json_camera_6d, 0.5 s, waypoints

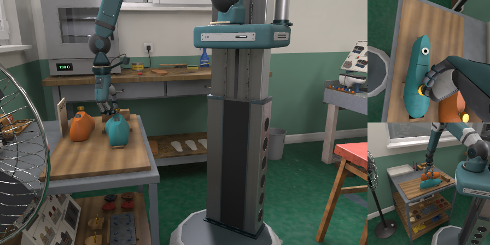R -259 -52 1102, 25 61 75, -31 78 -54, 7, tips 15 37 122, 23 58 124, 6 60 124. Base. Camera 369, -1 -96 -28
{"arm": {"position": [-0.259, -0.052, 1.102], "rotation": [0.917, 0.101, -0.386, -0.312, 0.785, -0.535], "gripper": 0.007, "thumb": [0.015, 0.037, 0.122], "index": [0.023, 0.058, 0.124], "middle": [0.006, 0.060, 0.124]}, "base": [0.000, 0.000, 0.000]}

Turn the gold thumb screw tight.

{"arm": {"position": [-0.258, -0.049, 1.107], "rotation": [0.880, 0.122, -0.458, -0.371, 0.778, -0.507], "gripper": 0.010, "thumb": [0.016, 0.035, 0.123], "index": [0.024, 0.058, 0.124], "middle": [0.006, 0.060, 0.123]}, "base": [0.000, 0.000, 0.000]}
